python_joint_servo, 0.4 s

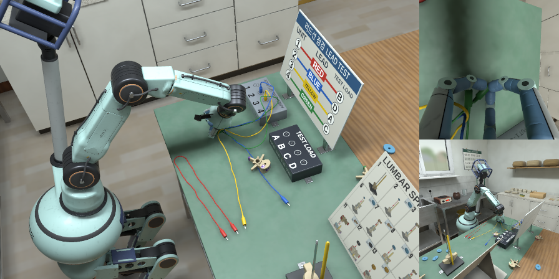R joints 6 19 91 27 77 -75, 460 62 32, -24 45 -86, 57 78 25, 6, tips 0 -13 132, 6 3 131, -10 8 133. Torso joints 51. Base. Camera 178 -1123 1322, 15 65 -74, 94 -32 -10
arm.servo_j([0.102, 0.327, 1.587, 0.475, 1.339, -1.301])
arm.gripper.move(0.006)
arm.move_thumb(0.000, -0.013, 0.132)
arm.move_index(0.006, 0.003, 0.131)
arm.move_middle(-0.010, 0.008, 0.133)
torso.move(0.051)
base.move(0.000, 0.000, 0.000)

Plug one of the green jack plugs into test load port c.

arm.servo_j([0.054, 0.305, 1.658, 0.487, 1.274, -1.283])
arm.gripper.move(0.000)
arm.move_thumb(0.000, -0.002, 0.123)
arm.move_index(0.004, 0.005, 0.134)
arm.move_middle(0.003, -0.004, 0.118)
